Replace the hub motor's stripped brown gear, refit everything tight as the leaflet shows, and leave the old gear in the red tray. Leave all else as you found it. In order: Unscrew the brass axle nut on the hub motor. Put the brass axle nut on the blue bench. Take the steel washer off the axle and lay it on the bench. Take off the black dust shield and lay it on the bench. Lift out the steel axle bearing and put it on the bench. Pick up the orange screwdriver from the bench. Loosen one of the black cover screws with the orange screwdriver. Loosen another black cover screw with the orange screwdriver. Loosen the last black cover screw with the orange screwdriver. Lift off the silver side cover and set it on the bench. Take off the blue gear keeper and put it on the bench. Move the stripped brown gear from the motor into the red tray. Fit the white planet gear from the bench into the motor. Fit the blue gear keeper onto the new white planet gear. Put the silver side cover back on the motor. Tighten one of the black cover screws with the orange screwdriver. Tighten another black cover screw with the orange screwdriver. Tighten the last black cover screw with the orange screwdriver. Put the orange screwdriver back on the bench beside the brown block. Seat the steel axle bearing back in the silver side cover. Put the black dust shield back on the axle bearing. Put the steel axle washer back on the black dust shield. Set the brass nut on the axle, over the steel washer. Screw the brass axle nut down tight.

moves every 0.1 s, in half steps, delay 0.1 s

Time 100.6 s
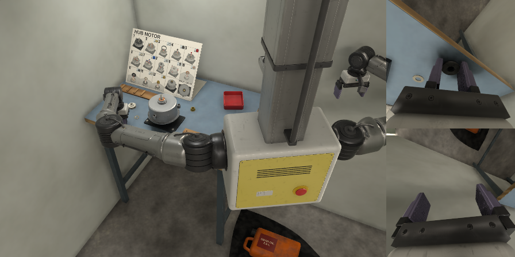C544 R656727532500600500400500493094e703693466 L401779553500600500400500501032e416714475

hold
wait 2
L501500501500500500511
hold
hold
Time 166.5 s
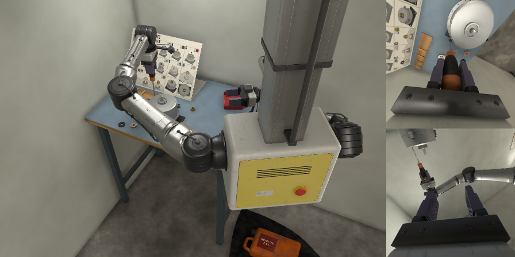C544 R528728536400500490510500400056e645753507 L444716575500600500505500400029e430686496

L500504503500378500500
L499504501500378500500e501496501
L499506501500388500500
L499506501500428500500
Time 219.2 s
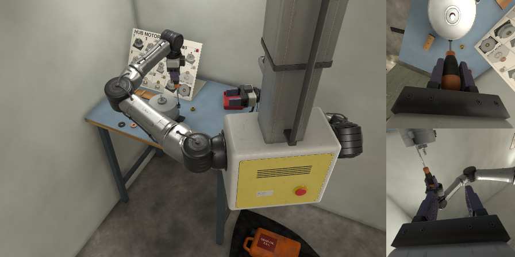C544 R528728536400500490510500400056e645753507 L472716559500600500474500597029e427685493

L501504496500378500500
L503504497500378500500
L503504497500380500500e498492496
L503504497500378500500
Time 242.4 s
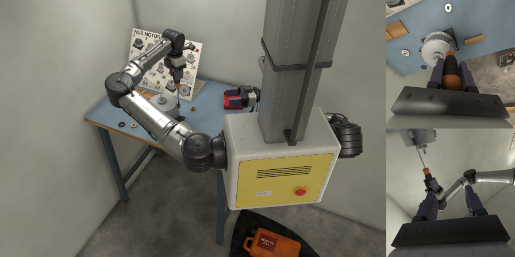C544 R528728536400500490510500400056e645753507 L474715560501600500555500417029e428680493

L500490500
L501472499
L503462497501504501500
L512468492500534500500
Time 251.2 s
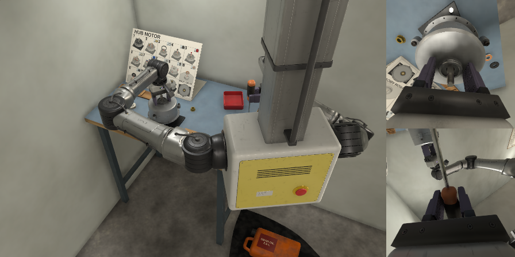C544 R551728538400500490510500400031e660753497 L454748558500600500407500462057e420700484

L501500501500500500460
L501500501500500500460
L500500500500500500460
hold
L500500500500500500460
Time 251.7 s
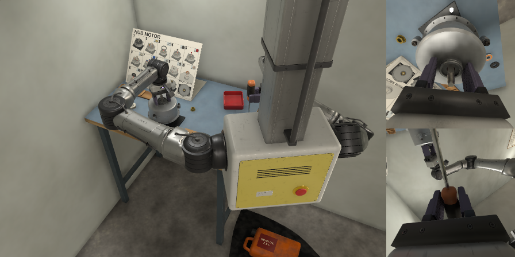C544 R551728538400500490510500400031e660753497 L454748558500600500407500462044e420700484

L500500500500500500490
L500496500500500500490
L500492500500500500490
L500488500
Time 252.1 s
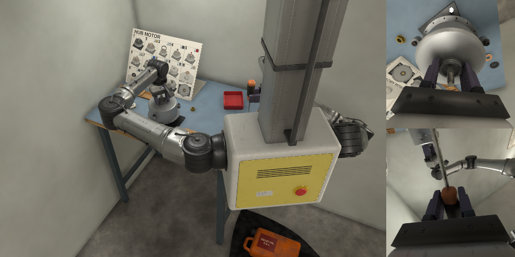C544 R551728538400500490510500400031e660753497 L454748558500600500407500462044e420699484

L500486500
L500486500
L500486500
L499490501
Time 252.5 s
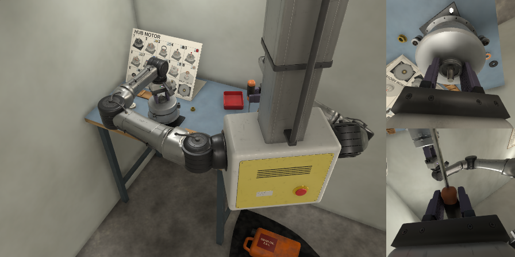C544 R551728538400500490510500400031e660753497 L454746558500600500407500462044e419699484

hold
hold
L501498501
hold
L500494500
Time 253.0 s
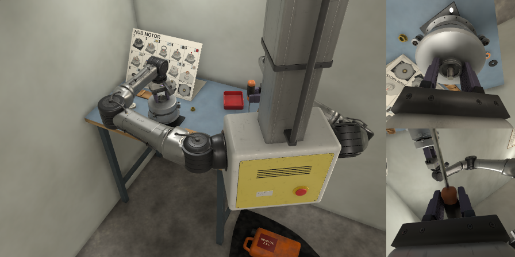C544 R551728538400500490510500400031e660753497 L454745558500600500407500462044e420698484

L500488500
L499478501
L499468501
L499456501
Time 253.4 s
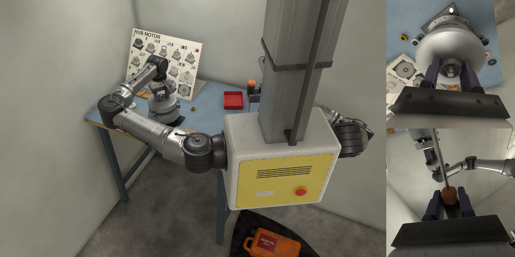C544 R551728538400500490510500400031e660753497 L454742558500600500407500462044e420697484

L500444500
L500438500
L500436500e503472503
L508442500e506470505
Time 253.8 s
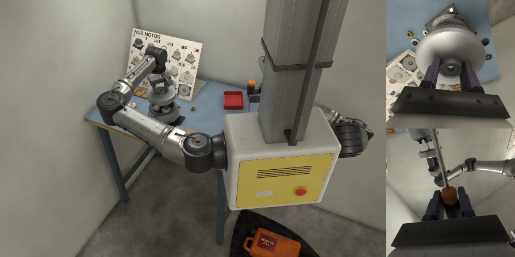C544 R551728538400500490510500400031e660753497 L454728558500600500407500462044e420693485

L525444499
L552462499
L581484498
L597512494
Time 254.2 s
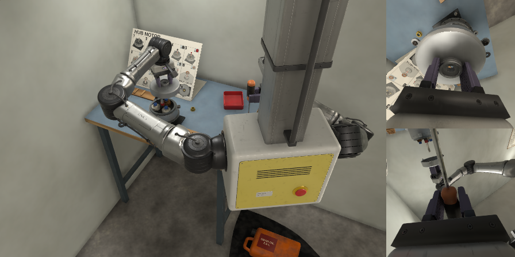C544 R551728538400500490510500400031e660753498 L467722558499600500407499462044e423689488

L600528494
L596538493e530510535
L592544494e531512534
L589552494e534518537
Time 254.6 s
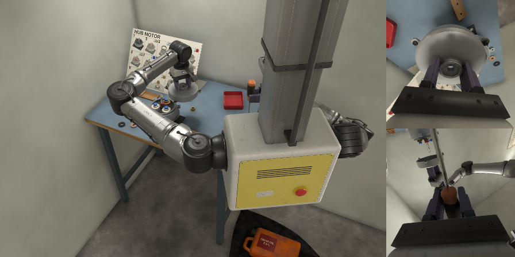C544 R551728538400500490510500400031e660754498 L484730556499600500407499462044e430691496

L586558495e539522538
Re500496497 L580562495
L575570495e538534535
Re498496496 L568570497e537540531
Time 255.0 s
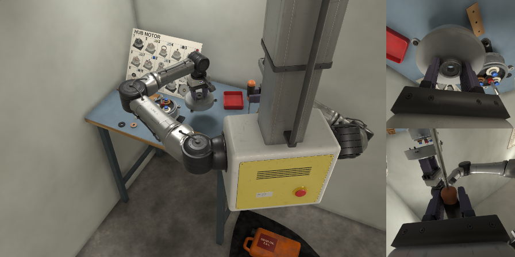C544 R551727538400500490510500400031e660753498 L502743555499600500407499462044e438696504

L561586496e538552527
L547584496e529544518
L530582497e522540512
L514566499e510532504
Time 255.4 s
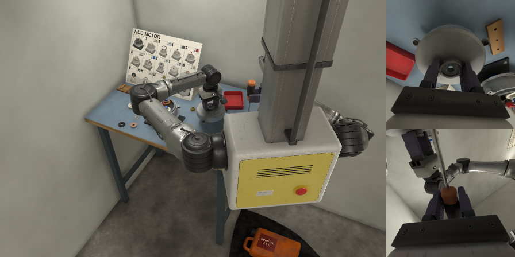C544 R551728538400500490510500400031e660754497 L512763554499600500407499462044e445706508

L504536501
L499522501
L499516501
L499516501
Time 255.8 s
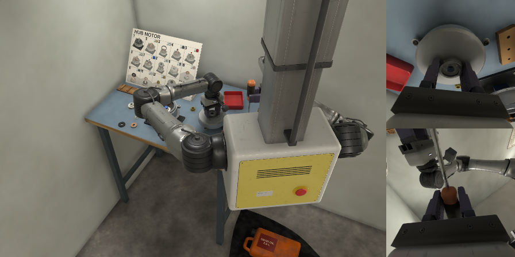C544 R551728538400500490510500400031e660754497 L512768554500600500407500462044e446710508

L500516500
L500512500
L500508500
L499504501
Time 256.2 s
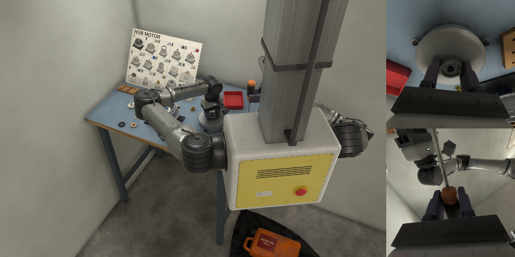C544 R551728538400500490510500400031e660754497 L512771554499600500407500462044e446711508

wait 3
L500498500500500500510
L500498500500500500509
hold
hold
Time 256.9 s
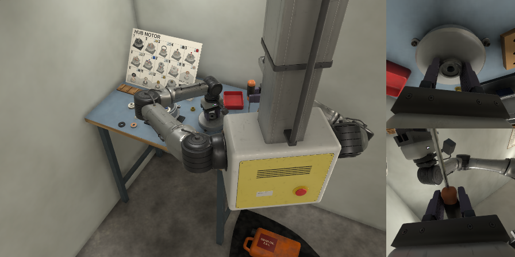C544 R551728538400500490510500400031e660754497 L512772554500600500407500462048e446712508

hold
L500502500
L500500500
L500494500
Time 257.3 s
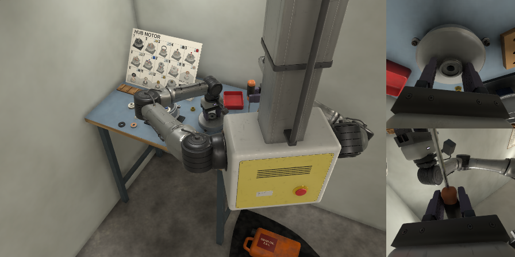C544 R551728538400500490510500400031e660754497 L512772554500600500407500462053e446712508

L500486500
L500480500
L497472500499514499479
L493462502499540499500
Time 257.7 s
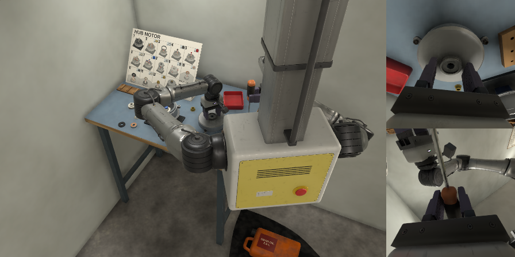C544 R551728538400500490510500400031e660754497 L512768554500600500407500463053e445710508

L482454505500568500500
L466446507500590500500e480464490
L452444511500602500500e474462484
L445446513500608500500e468464479
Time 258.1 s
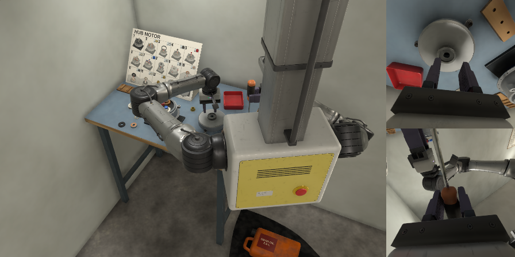C544 R551728538400500490510500400031e660753497 L507758555500600500401500515032e441703506

L440454513500608500500e466470478
Re503502503 L437456513500608500500e468476476
L434456513500608500500e469480475
L434460516500608500500e473480476
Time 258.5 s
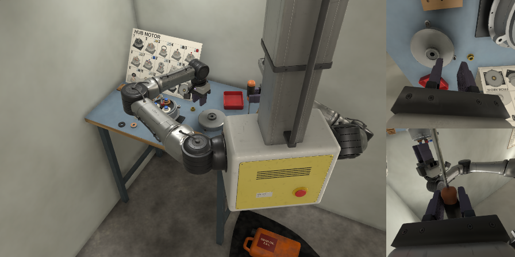C544 R551728538400500490510500400031e660753498 L495748558500600500441500581032e434697501

L433468515500608500500e476488478
L433468515501608501500e475484474
L433470515501608501500
L433472515501608501500
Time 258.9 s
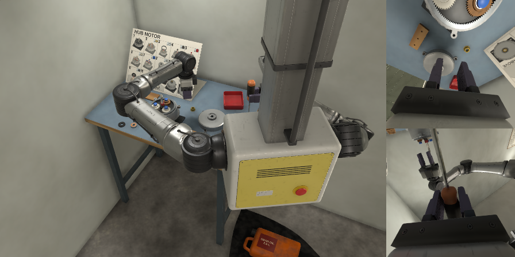C544 R551728538400500490510500400031e660754498 L480741561500600500515500599032e429694496

L434474513500608500500
L436478514500608500500
L441484514500608500500e490494488
L445490513501608501500e490494488
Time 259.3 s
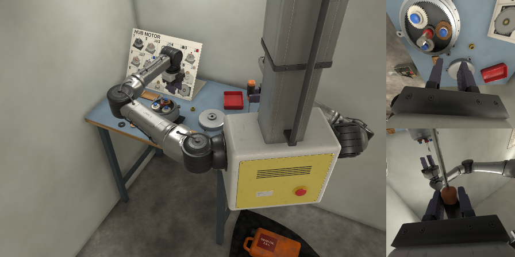C544 R551728538400500490510500400031e660753498 L465736564501600500585500552032e426694493

L457496509501604501500e492496490
L468506506500598500500e496502496
L480520504500574500500e497506497
L492536500501536501500
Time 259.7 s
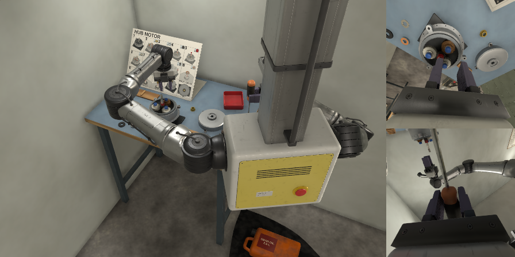C544 R551728538400500490510500400031e660753497 L458736566501600500600499492032e425694491

L499544499501510501500
L501538499
L501528501
L500518503
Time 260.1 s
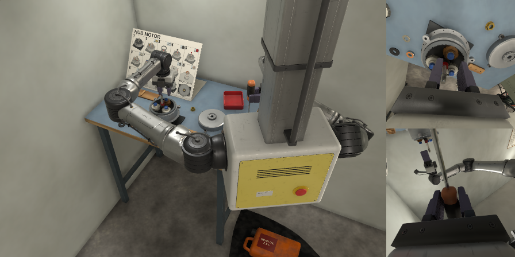C544 R551728538400500490510500400031e660753498 L458744566500600500598500483032e425697491

L500510500
L500504500
hold
hold
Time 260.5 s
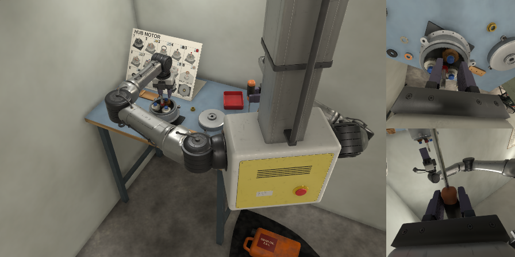C544 R551728538400500490510500400031e660753498 L458746566500600500599500483032e425698491

hold
L500514500500500500495
L500528500
L500532500
L500526500
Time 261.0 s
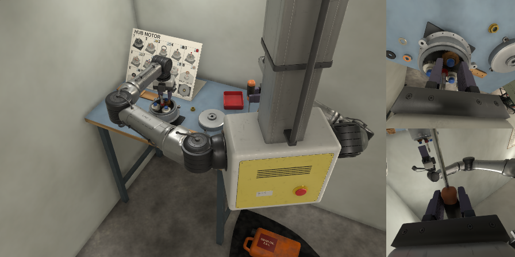C544 R551728538400500490510500400031e660753498 L458750566500600500599500483032e425700491

L500518500
L500510500
hold
hold
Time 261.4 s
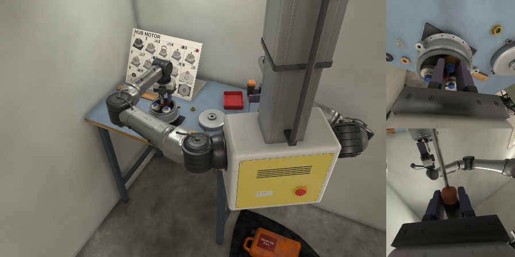C544 R551728538400500490510500400031e660753498 L458753566500600500599500483027e425701491

hold
L500500500500500500473
hold
hold
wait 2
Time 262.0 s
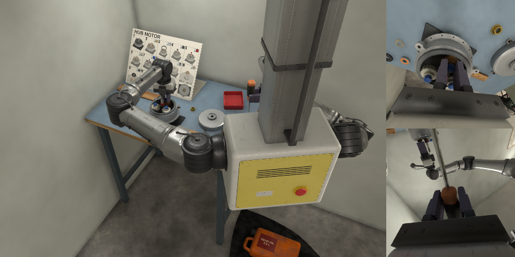C544 R551728538400500490510500400031e660753498 L458753566500600500599500483015e425701491

hold
L500496500
L500492500
L500482500
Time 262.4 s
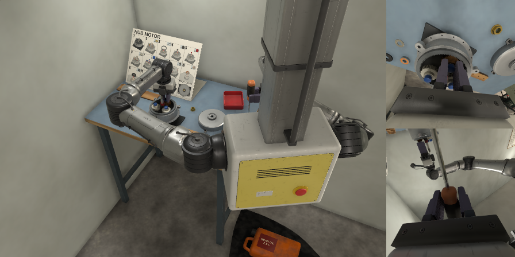C544 R551728538400500490510500400031e660753498 L458753566500600500599500483015e425701491

L500468500
L500462500
L500456500
L500452500
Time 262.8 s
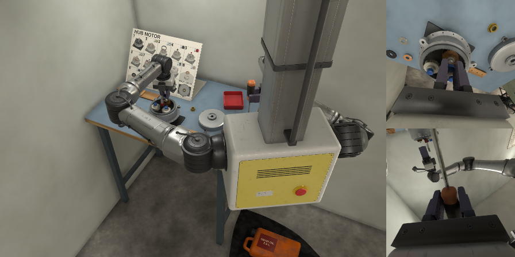C544 R551728538400500490510500400031e660753498 L458745566500600501599500483014e425698491

L500450500
L509458505499488499500e506478505
L526476513499468499500e516480518
L549500523499450501500
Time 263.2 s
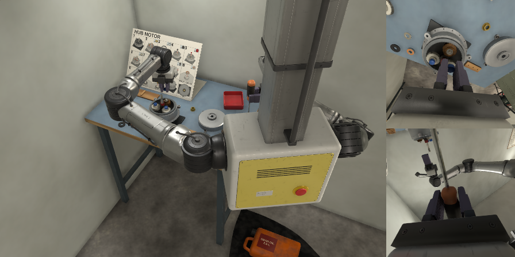C544 R551728538400500490510500400031e660753497 L460736567501600500600499493014e426694493

L572522531499440501500
L585538537500438500500
L588550537501442499500
L585556537501446501500
